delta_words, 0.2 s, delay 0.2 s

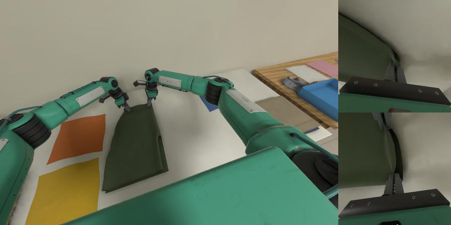R -136 598 575, -21 97 -16, -32 8 94, 3. L -266 602 532, 25 97 -1, -29 8 95, 5. Base. Head -18 50. Camera 627, 0 77 64, 100 0 0

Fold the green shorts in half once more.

R right 6 up 33 near 14 tipaway 0 close 3 L right 4 up 30 near 15 tipaway 0 close 5 B500500500
